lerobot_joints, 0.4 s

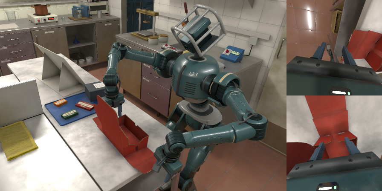R joints 110 25 -110 85 -69 78 -35, 510 -100 81, 0 6 -100, -100 1 0, 66. L joints 98 54 -103 85 -74 77 -153, 515 290 25, 0 -22 -98, -2 -98 22, 54. Torso joints 344. Base. Camera 978 722 751, -54 -68 -50, -79 61 3
{"right_j1.pos": 109.8, "right_j2.pos": 25.3, "right_j3.pos": -110.4, "right_j4.pos": 84.7, "right_j5.pos": -69.0, "right_j6.pos": 77.7, "right_j7.pos": -35.0, "right_grip.pos": 60, "left_j1.pos": 97.5, "left_j2.pos": 53.7, "left_j3.pos": -103.1, "left_j4.pos": 84.8, "left_j5.pos": -74.0, "left_j6.pos": 77.1, "left_j7.pos": -152.8, "left_grip.pos": 49, "t1.pos": 343.7, "forward.pos": 0.0, "left.pos": 0.0, "turn_left.pos": 0.0}

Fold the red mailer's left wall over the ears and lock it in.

{"right_j1.pos": 108.5, "right_j2.pos": 25.3, "right_j3.pos": -112.0, "right_j4.pos": 86.4, "right_j5.pos": -71.0, "right_j6.pos": 75.8, "right_j7.pos": -34.0, "right_grip.pos": 61, "left_j1.pos": 92.6, "left_j2.pos": 56.1, "left_j3.pos": -98.6, "left_j4.pos": 81.4, "left_j5.pos": -58.5, "left_j6.pos": 72.3, "left_j7.pos": -162.4, "left_grip.pos": 50, "t1.pos": 341.9, "forward.pos": 0.0, "left.pos": 0.1, "turn_left.pos": 0.0}
